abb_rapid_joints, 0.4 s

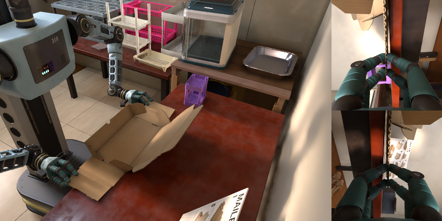R joints 0 55 -86 112 -83 -94 119, 310 -246 619, 98 -17 0, 2 7 100, 0, tips 19 -3 130, 19 9 130, -19 8 130, -19 -4 130. L joints 12 69 -86 106 -89 -71 140, 390 285 620, 99 -17 0, 1 7 -100, 0, tips 19 5 130, 19 -7 130, -19 -7 130, -19 5 130. Torso joints 502. Base. Camera 796 -640 1352, -25 75 -61, 94 34 2
T_ROB_R: MoveAbsJ [-0.1,55.3,-85.9,111.8,-82.9,-94.4,119.2], vmax, fine, tool0;
T_ROB_R: g_MoveTo 0.0;
T_ROB_R: Set_thumb [18.6,-3.1,129.8];
T_ROB_R: Set_index [18.6,8.9,130.2];
T_ROB_R: Set_middle [-18.6,8.4,130.0];
T_ROB_R: Set_ring [-18.6,-3.6,129.7];
T_ROB_L: MoveAbsJ [12.2,69.3,-86.1,106.4,-89.3,-70.7,139.7], vmax, fine, tool0;
T_ROB_L: g_MoveTo 0.0;
T_ROB_L: Set_thumb [19.0,4.8,130.0];
T_ROB_L: Set_index [18.6,-7.1,130.3];
T_ROB_L: Set_middle [-18.6,-6.8,130.5];
T_ROB_L: Set_ring [-18.6,5.3,130.1];
Set_torso [502.1];
Set_base [0.0,0.0,0.0];

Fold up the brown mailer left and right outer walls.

T_ROB_R: MoveAbsJ [0.2,58.6,-86.0,119.7,-83.7,-94.4,93.8], vmax, fine, tool0;
T_ROB_R: Set_thumb [18.6,24.7,109.1];
T_ROB_R: Set_index [18.6,-31.2,95.7];
T_ROB_R: Set_middle [-18.6,-32.0,96.1];
T_ROB_R: Set_ring [-18.6,34.9,94.9];
T_ROB_L: MoveAbsJ [12.1,73.8,-84.9,115.4,-86.5,-70.4,114.5], vmax, fine, tool0;
T_ROB_L: Set_thumb [18.9,-23.2,110.0];
T_ROB_L: Set_index [18.6,32.2,95.8];
T_ROB_L: Set_middle [-18.6,33.3,95.1];
T_ROB_L: Set_ring [-18.6,-33.9,95.7];
Set_base [-0.1,0.1,0.0];
